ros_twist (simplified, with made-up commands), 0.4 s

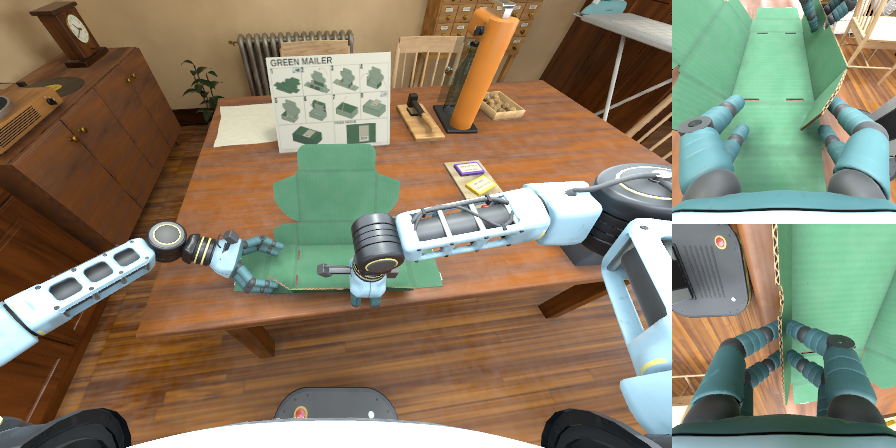R 347 -57 49, 12 0 -99, 99 0 12, 0, tips 19 -5 129, 19 7 129, -19 8 127, -19 -4 127. L 407 150 38, 2 -87 -50, -100 -2 0, 84, tips 18 51 131, 19 -49 131, -19 -50 131, -19 49 131. Base. Head 0 52. Camera 125 1 559, 62 0 -78, 0 -100 0

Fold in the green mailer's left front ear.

right_twist: {linear: {x: 0.000, y: 0.000, z: 0.000}, angular: {x: 0.00, y: 0.00, z: 0.00}}
right_gripper: {position: 0.000}
right_thumb: {thumb_x: 0.000, thumb_y: 0.000, thumb_z: 0.000}
right_index: {index_x: 0.000, index_y: 0.000, index_z: 0.000}
right_middle: {middle_x: 0.000, middle_y: 0.000, middle_z: 0.000}
right_ring: {ring_x: 0.000, ring_y: 0.000, ring_z: 0.000}
left_twist: {linear: {x: 0.013, y: -0.116, z: 0.000}, angular: {x: 0.00, y: 0.01, z: -0.16}}
left_gripper: {position: 0.082}
left_thumb: {thumb_x: 0.002, thumb_y: -0.001, thumb_z: -0.001}
left_index: {index_x: 0.000, index_y: 0.000, index_z: 0.000}
left_middle: {middle_x: 0.000, middle_y: 0.000, middle_z: 0.000}
left_ring: {ring_x: 0.000, ring_y: 0.000, ring_z: 0.000}
cmd_vel: {linear: {x: 0.000, y: 0.000}, angular: {z: 0.000}}
head: {pan: 0.00, tilt: 0.00}
